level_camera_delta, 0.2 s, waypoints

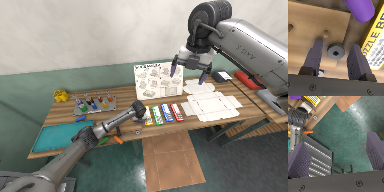R 161 249 313, 0 100 0, 91 0 -42, 94. L -32 717 363, 0 100 0, 98 0 17, 43. Camera 741, 0 76 65, 100 0 0

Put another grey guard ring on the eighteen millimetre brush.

R500500500 L500501500501500500463
